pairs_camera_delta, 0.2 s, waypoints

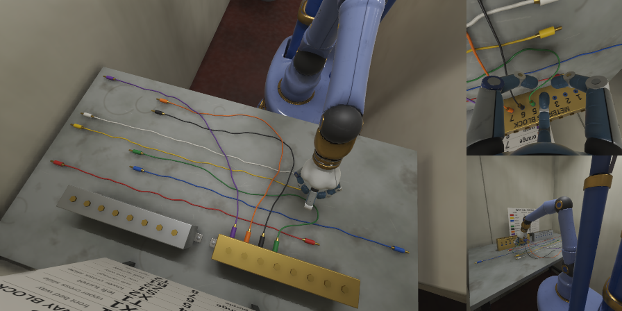R 215 117 585, 4 70 71, 51 60 -62, 24, tips 0 -20 133, 18 10 132, -17 10 132. Base. Camera 676, 2 -35 -94

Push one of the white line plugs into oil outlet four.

position x=+25 y=-15 z=+18 rotation rx=+2.3 ry=-2.7 rz=-13.9 grip=-1 thumb thumb_x=+0 thumb_y=+0 thumb_z=+0 index index_x=+0 index_y=+0 index_z=+0 middle middle_x=+0 middle_y=+0 middle_z=+0 | base forward=+0 left=+0 turn_left=+0.0
